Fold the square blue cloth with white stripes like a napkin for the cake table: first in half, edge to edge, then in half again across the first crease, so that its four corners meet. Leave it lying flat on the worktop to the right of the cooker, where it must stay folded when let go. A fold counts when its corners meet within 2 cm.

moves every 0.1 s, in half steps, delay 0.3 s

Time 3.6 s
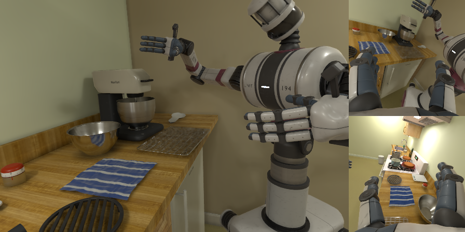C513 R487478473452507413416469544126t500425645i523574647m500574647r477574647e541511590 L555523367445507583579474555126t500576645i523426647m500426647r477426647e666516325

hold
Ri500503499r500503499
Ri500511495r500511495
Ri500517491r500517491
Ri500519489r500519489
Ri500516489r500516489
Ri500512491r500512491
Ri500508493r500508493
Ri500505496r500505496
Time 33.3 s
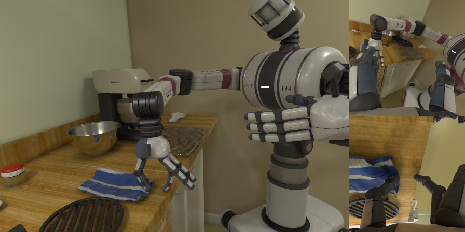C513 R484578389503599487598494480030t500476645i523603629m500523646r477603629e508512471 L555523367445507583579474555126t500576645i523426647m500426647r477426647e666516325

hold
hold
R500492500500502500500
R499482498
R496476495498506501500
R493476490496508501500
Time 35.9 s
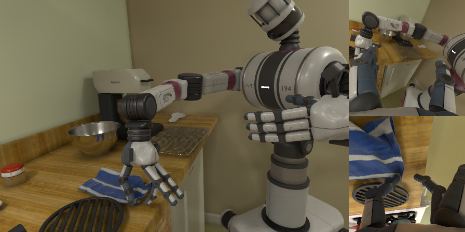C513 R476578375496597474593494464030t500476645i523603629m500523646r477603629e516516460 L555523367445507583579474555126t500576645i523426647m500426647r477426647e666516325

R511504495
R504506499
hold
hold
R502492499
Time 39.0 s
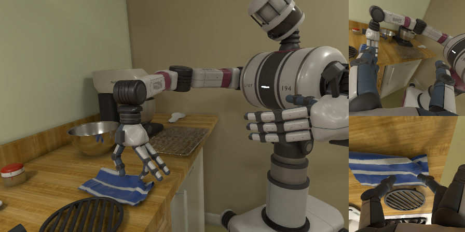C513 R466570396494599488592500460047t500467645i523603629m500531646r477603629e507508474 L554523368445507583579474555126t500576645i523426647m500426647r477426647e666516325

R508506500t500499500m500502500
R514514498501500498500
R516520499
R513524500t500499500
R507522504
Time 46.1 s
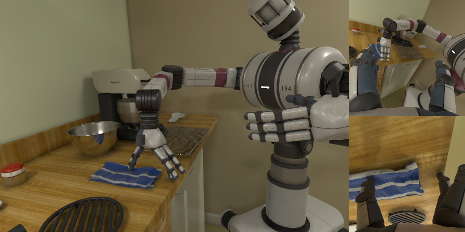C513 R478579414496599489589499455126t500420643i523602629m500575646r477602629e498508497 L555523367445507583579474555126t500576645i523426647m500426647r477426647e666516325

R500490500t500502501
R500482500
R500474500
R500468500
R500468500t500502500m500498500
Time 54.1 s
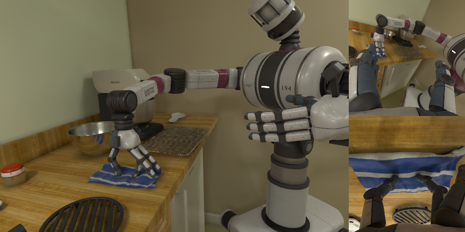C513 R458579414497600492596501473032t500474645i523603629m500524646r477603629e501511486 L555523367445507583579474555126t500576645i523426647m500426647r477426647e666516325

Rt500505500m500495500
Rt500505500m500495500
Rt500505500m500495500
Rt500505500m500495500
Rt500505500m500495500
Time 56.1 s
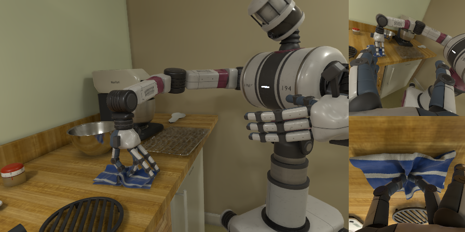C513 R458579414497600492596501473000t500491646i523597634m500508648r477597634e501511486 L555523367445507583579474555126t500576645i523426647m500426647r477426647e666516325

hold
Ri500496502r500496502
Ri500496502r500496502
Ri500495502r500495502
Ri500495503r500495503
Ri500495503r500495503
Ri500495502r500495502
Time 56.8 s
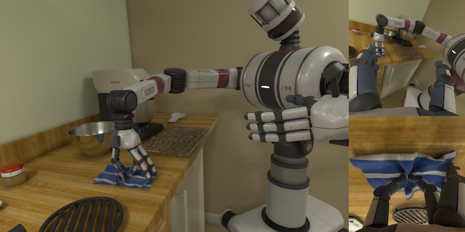C513 R458579414497600492596501473000t500491646i523584642m500508648r477584642e501511486 L555523367445507583579474555126t500576645i523426647m500426647r477426647e666516325

Ri500498501r500498501
Ri500499500r500499500
Ri500499500r500499500
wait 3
R500494500
R500482500
R498468501
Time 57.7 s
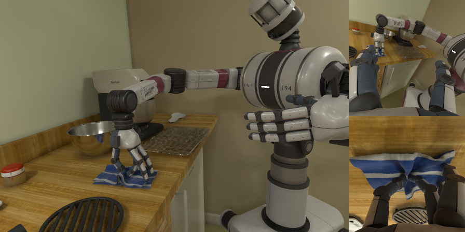C513 R458579414497600492596501473000t500491646i523578645m500508648r477578645e501511486 L555523367445507583579474555126t500576645i523426647m500426647r477426647e666516325

R500458500e500486500
R500448500
R500442500
R500436500
R499434498
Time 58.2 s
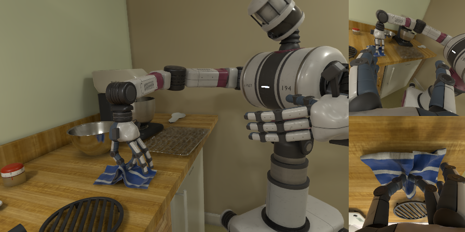C513 R458570414497600492596501473000t500491646i523578645m500508648r477578645e501507487 L555523367445507583579474555126t500576645i523426647m500426647r477426647e666516325

R500440500
R500450500
R500462500
R500474500e503492495
R500486500e499502496
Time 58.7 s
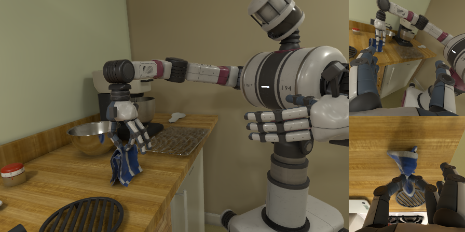C513 R458554414497600492596501473000t500491646i523578645m500508648r477578645e503499486 L555523367445507583579474555126t500576645i523426647m500426647r477426647e666516325

Re498506499
hold
hold
hold
hold
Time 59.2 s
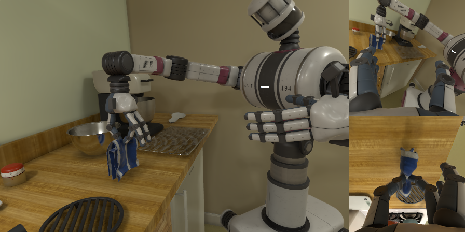C513 R458550414497600492596500473000t500491646i523578645m500508648r477578645e503498486 L554523367445507583579474555126t500576645i523426647m500426647r477426647e666516325

hold
hold
hold
hold
hold
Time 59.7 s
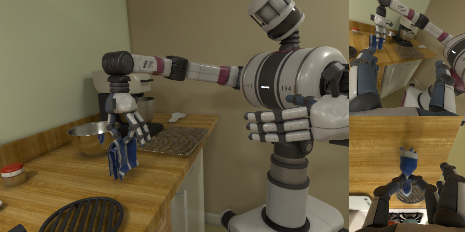C513 R458550414497600492596501473000t500491646i523578645m500508648r477578645e503498486 L555523367445507583579474555126t500576645i523426647m500426647r477426647e666516325

hold
hold
hold
hold
hold
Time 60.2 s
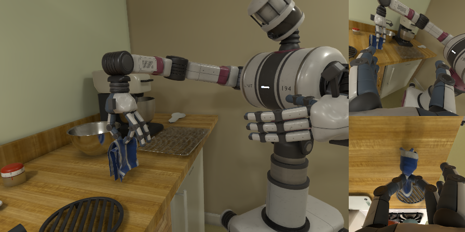C513 R458550414497600492596501473000t500491646i523578645m500508648r477578645e503498486 L555523367445507583579474555126t500576645i523426647m500426647r477426647e666516325

hold
hold
hold
hold
hold
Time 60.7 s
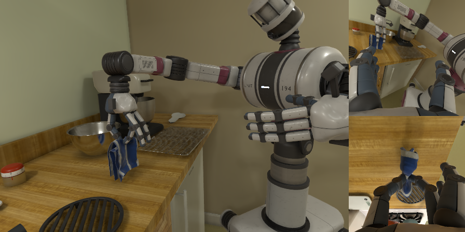C513 R458550414497600492596501473000t500491646i523578645m500508648r477578645e503498486 L555523367445507583579474555126t500576645i523426647m500426647r477426647e666516325

hold
hold
hold
R511498501
R523498506
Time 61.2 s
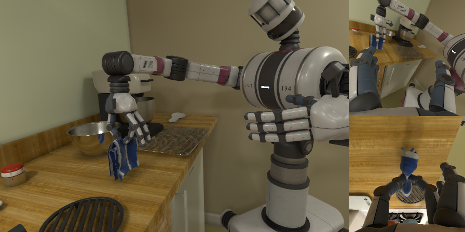C513 R458550414497600492596501473000t500491646i523578645m500508648r477578645e503498486 L555523367445507583579474555126t500576645i523426647m500426647r477426647e666516325

R538498509502502499500
R550498512
R563498515501504498500
R572498516
R574500516501502498500
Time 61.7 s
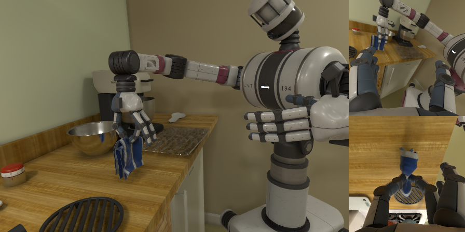C513 R465550416497600493596501472000t500491646i523578645m500508648r477578645e501496492 L555523367445507583579474555126t500576645i523426647m500426647r477426647e666516325

R569500513501502498500e496494528
R564502510503502497500
R559504509503502497500
R548506508503502497500
R535508506
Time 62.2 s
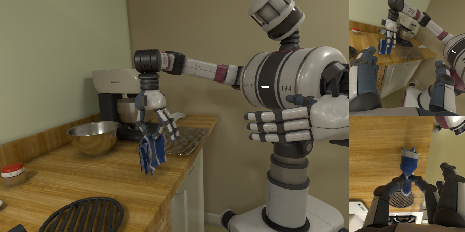C513 R484550420498600494595500470000t500491646i523578645m500508648r477578645e500492501 L555523367445507583579474555126t500576645i523426647m500426647r477426647e666516325

R516516506501502496500
R502522506500500494500
R493524506
R493520504499500496500e493522506
R497512503e496514507
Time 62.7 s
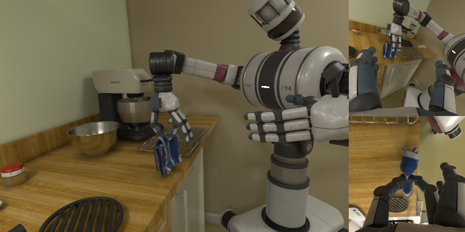C513 R491553422500600495595498468000t500491646i523578645m500508648r477578645e500492503 L555523367445507583579474555126t500576645i523426647m500426647r477426647e666516325

Re499504502
hold
hold
hold
hold
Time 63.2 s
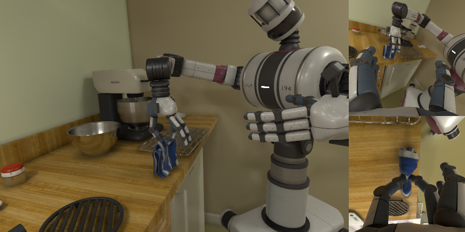C513 R490556422502600495595496468000t500491646i523578645m500508648r477578645e499495504 L555523367445507583579474555126t500576645i523426647m500426647r477426647e666516325

hold
hold
hold
hold
hold
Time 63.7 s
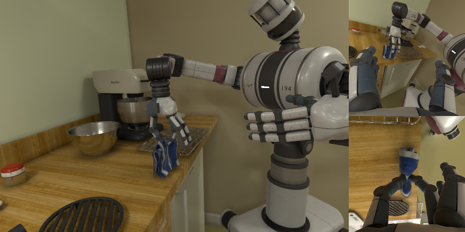C513 R490556422502600495595496468000t500491646i523578645m500508648r477578645e499495504 L555523367445507583579474555126t500576645i523426647m500426647r477426647e666516325

hold
R489502503498500494500
R476506509497500489500
R462514513492500481500
R453520516491500476500
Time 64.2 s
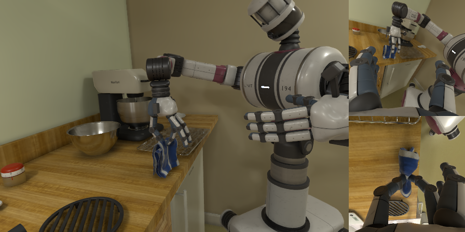C513 R490556422503600494595495469000t500491646i523578645m500508648r477578645e499495505 L555523367445507583579474555126t500576645i523426647m500426647r477426647e666516325

R447528520492500473500
R447536518493500475500
R451542517493500475500
R453544516491500478500
R457542515492502481500
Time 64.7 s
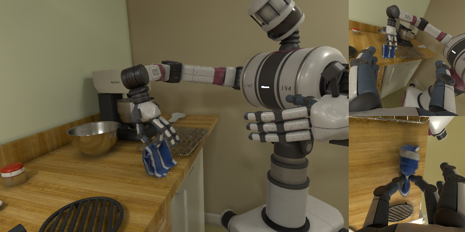C513 R478562427525596487591473470000t500491646i523578645m500508648r477578645e497504506 L555523367445507583579474555126t500576645i523426647m500426647r477426647e666516325

R460536514493502485500
R464534513493500485500
R466534512492502488500
R473528508495502489500
R481520506496500493500
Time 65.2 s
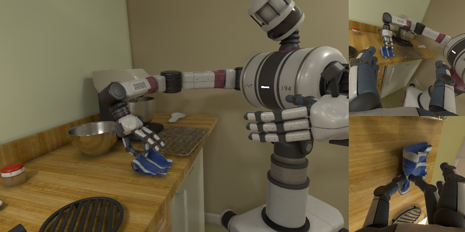C513 R467572431542589481584454472000t500491646i523578645m500508648r477578645e498515499 L555523367445507583579474555126t500576645i523426647m500426647r477426647e666516325

R490510503497500497500
hold
hold
hold
hold
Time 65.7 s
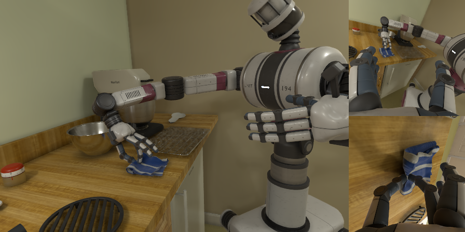C513 R463577432547585477581448473000t500491646i523578645m500508648r477578645e499520493 L555523367445507583579474555126t500576645i523426647m500426647r477426647e666516325

Li500495498r500495498
Li500487494r500487494
Li500481490r500481490
Li500485491r500485491
Li500487491r500487491
Li500488491r500488491
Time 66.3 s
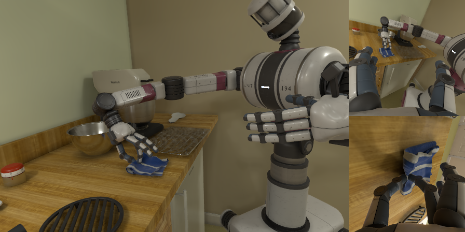C513 R463577432547585477581448473000t500491646i523578645m500508648r477578645e499519493 L555523367445507583579474555126t500576645i523414641m500426647r477414641e666516325

hold
hold
L497502503495500506500t500496500m500504500
L492502507489500512500t500488500m500512500
L484504511482502516500t500488500m500512500
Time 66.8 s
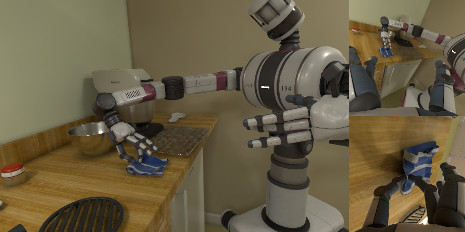C513 R463577432547585477581448473000t500491646i523578645m500508648r477578645e499519493 L555523367445507583579474555126t500576645i523398630m500426647r477398630e666516325

L479506515475502522500t500490499m500511499
L475510520469502530500t500492500m500511500
L471512523465504536500t500494500m500512500
L468514524460504539500t500494500m500512500
L466516527456504540500t500494499m500512500
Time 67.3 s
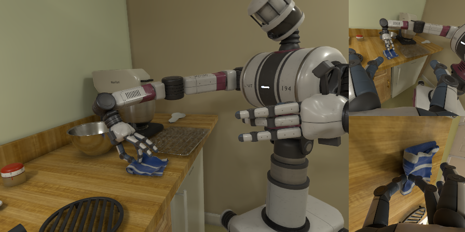C513 R463577432547585477581448473000t500491646i523578645m500508648r477578645e499519493 L550525371444512582583500556101t500561645i523397629m500443647r477397629e662514324

L465518529454506541500t500492499m500512500
L462522528452510542500t500492500m500512500
L462524528452512542500t500491500m500512500
L464526527454512541500t500491500m500512500
L466526527454512541500t500490500m500512500
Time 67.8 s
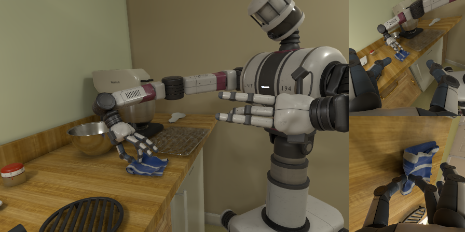C513 R463577432547585477581448473000t500491646i523578645m500508648r477578645e499519493 L541530378442524578576551541073t500552645i523397629m500461647r477397629e653510322

L464528527454514541500t500491500m500512500
L464528527453516539500t500490500m500512500
L464530527453516537500t500488500m500505500
L465530529453516537500t500488500m500506500
L465532529453518537500t500488500
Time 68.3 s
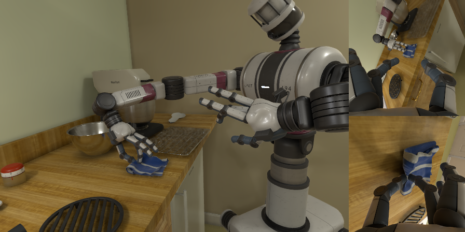C513 R463577432547585477581448473000t500491646i523578645m500508648r477578645e499519493 L531537385442534573552585502043t500540645i523397629m500479647r477397629e641507320

L464532527452522535500t500487500
L464534527452524535500t500487500e443492505
L462534528454524535500t500493498i500501501m500512496r500501501
L464534527453524533500t500497500i500500499m500501500r500500499
L464536527453524533500t500494498i500501500m500507497r500501500
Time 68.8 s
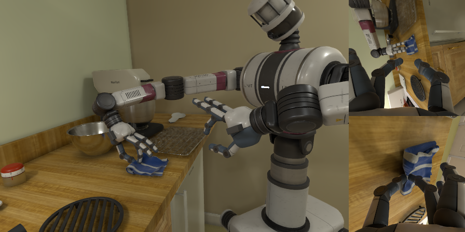C513 R463577432547585477581448473000t500491646i523578645m500508648r477578645e499519493 L522546393441545567517588455020t500522645i523397629m500484647r477397629e626503321

L465536529453526533500t500497500i500499499m500495501r500499499
L462536528453528531500i500498498r500498498
L462538528452530529500t500500501m500495502
L464538527452530529500i500496496r500496496
L465540529454530526500i500496496r500496496
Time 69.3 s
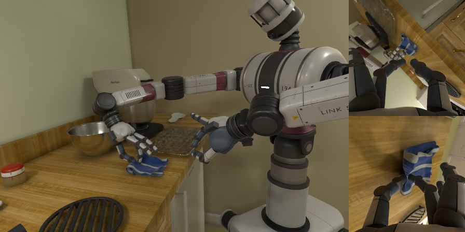C513 R463577432547585477581448473000t500491646i523578645m500508648r477578645e499519493 L512556400442555560478560423011t500516644i523400632m500488646r477400632e609497325

L458546533458524519500i500497498r500497498
L455552537464518511500
L457546532471514507500i500497497r500497497
L463536524476510505500i500498498r500498498
L473528514484506503500
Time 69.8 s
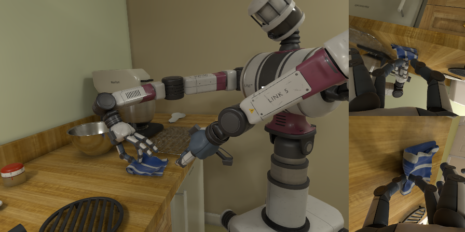C513 R463577432547585477581448473000t500491646i523578645m500508648r477578645e499519493 L501568409444565551449520417014t500517645i523399631m500485647r477399631e584479345

L482520510488504502500
L492510507
R500500500
hold
L500500500
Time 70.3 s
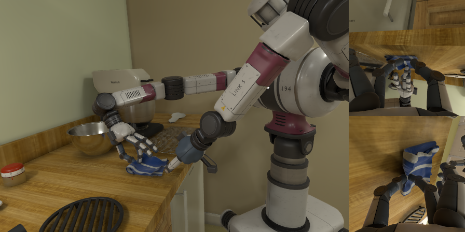C513 R463577432547585477581448473000t500491646i523578645m500508648r477578645e499519493 L495575413445571544443507418014t500517645i523397629m500485647r477397629e572473363

hold
L499500502
L500508506498496499500
L498514509495490497500
L495516512494488495500
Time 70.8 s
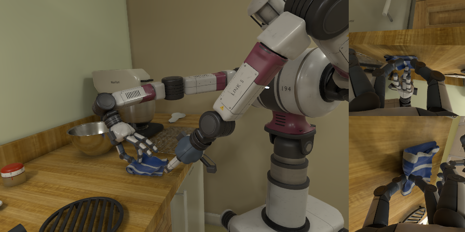C513 R463577432547585477581448473000t500491646i523578645m500508648r477578645e499520493 L495575413445571544443507418014t500517645i523397629m500485647r477397629e572473364

L493514512494488495500
L492514509
L490508507498498499500
L489506503
L486506502
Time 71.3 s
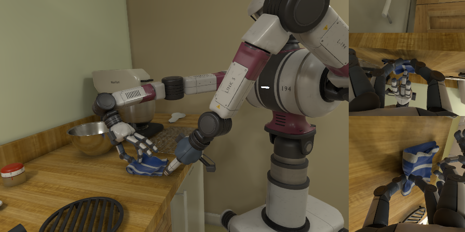C513 R463577432547585477581448473000t500491646i523578645m500508648r477578645e499520493 L493579416443574537451506413014t500516645i523397629m500485647r477397629e566469381

L486504502
L486504502t500503501
L485504500
L485504500
Lt500504501
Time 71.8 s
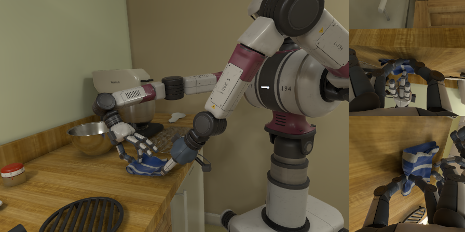C513 R463577432547585477581448473000t500491646i523578645m500508648r477578645e499520493 L490579417444574536451505413012t500515644i523397629m500485647r477397629e565471380

hold
Lt500505502
hold
Rt500518491
Rt500511494i500506497m500480489r500506497 Lt500505502
Rt500499498i500514492m500496496r500514492
Rt500490499i500519489m500508498r500519489
Rt500489500i500515490m500510499r500515490 Lt500505502
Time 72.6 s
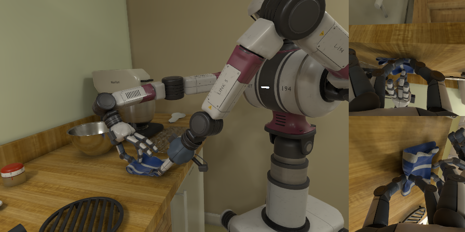C513 R463577432547585477581448473000t500491646i523578645m500508648r477578645e499520493 L488579417443574536451505413013t500516644i523397629m500485647r477397629e565472379

Rt500489500i500511492m500511500r500511492
Rt500495500i500507494m500506500r500507494
Rm500502500
hold
hold
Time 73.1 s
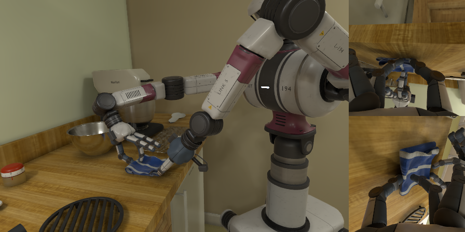C513 R463577432547585477581448473019t500481645i523599632m500518646r477599632e499520493 L488579417443574536451505413013t500516645i523397629m500485647r477397629e565472379

R489494503t500491500m500509500 Lt500505502
R481488506t500482500m500517500
R483480505504506505500t500475500m500524500 L499506498
R487474504507512510500t500478500m500521500
R489470505511522516500e486470558
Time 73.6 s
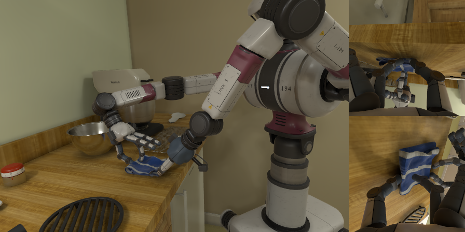C513 R461576433547585477581448473029t500476645i523602629m500523646r477602629e500519490 L488579417443574536451505413014t500517645i523397629m500485647r477397629e565472379

R493470504512532519500e486468573
R499478502511544517500e489470576
R501486502512552513500
R502494501512558511500 Lt500505501
R502494501512562513500
